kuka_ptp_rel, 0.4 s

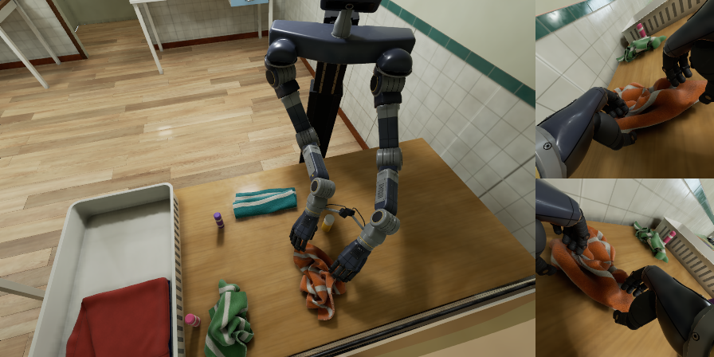R joints -45 45 35 58 -49 -63 51, 636 -11 837, 12 10 -99, 88 -48 6, 43, tips 15 18 124, 21 75 125, 4 76 125, -12 76 122, -28 78 109. L joints 12 53 -32 42 55 -49 -36, 709 103 850, 13 -18 -98, -81 55 -21, 43, tips 15 -18 125, 21 -76 126, 4 -76 125, -12 -77 122, -28 -78 109. Torso joints 584. Base. Camera 1006 -88 1733, -58 -12 -80, -18 98 -1

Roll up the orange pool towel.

R: PTP_REL {A1 0.52, A2 -0.82, A3 -0.14, A4 -1.90, A5 -0.20, A6 2.02, A7 1.54}
R: GRIP(43.4)
L: PTP_REL {A1 -0.84, A2 -0.62, A3 0.67, A4 -2.79, A5 1.22, A6 2.15, A7 -2.86}
L: GRIP(43.5)
